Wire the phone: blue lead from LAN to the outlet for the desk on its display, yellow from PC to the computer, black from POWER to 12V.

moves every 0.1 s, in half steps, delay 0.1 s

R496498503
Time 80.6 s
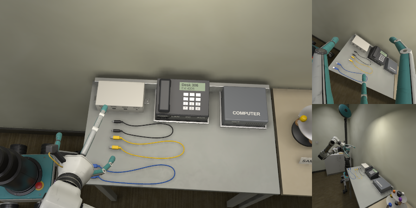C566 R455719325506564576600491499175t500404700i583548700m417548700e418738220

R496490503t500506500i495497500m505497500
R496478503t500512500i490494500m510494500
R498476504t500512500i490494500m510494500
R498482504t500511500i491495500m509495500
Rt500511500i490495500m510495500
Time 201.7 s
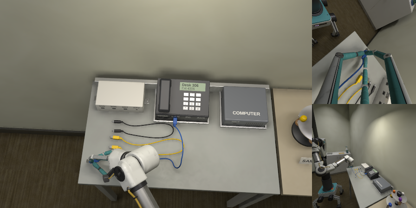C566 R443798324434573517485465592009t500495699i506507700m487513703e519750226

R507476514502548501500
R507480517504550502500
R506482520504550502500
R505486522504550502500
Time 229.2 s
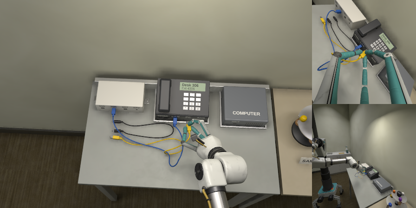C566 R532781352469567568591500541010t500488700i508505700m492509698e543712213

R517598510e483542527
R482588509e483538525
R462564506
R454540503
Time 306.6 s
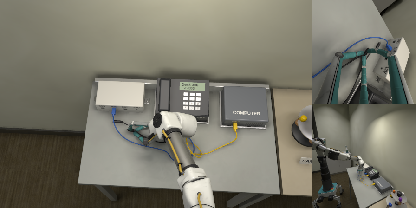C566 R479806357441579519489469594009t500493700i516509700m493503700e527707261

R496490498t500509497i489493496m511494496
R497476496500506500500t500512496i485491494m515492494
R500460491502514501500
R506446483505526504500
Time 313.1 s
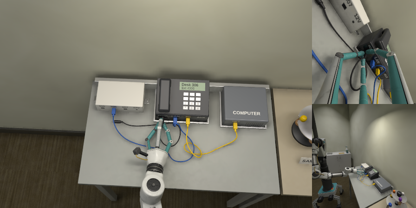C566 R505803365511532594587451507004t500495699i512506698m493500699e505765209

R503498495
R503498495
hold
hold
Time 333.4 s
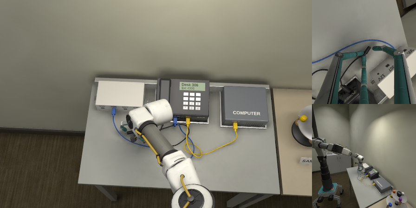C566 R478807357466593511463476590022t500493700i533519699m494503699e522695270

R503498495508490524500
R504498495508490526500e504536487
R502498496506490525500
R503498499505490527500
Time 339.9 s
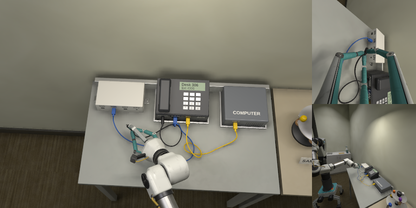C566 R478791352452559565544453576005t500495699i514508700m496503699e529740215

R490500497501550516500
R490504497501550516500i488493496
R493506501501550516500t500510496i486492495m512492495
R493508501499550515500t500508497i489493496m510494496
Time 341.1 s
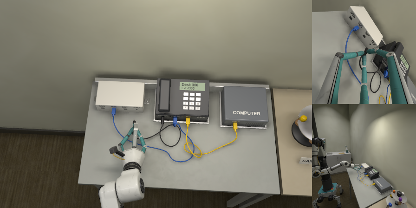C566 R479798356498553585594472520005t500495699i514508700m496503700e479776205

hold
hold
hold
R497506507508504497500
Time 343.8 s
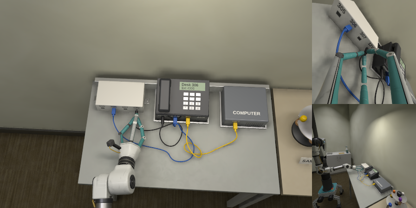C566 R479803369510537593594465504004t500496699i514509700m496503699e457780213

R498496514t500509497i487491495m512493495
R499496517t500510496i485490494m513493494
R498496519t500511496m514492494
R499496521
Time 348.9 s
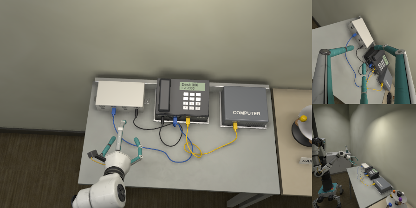C566 R473766341504561579588461526074t500457699i538522700m462522699e481775212

hold
hold
hold
hold
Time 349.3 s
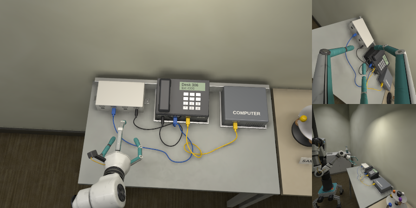C566 R473766340504562579588461526074t500457699i538522700m462522699e482775212

hold
hold
hold
hold
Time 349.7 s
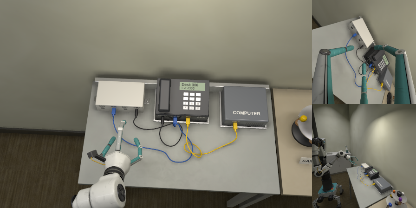C566 R473766341504562579588461526074t500457699i538522700m462522699e482775212

done
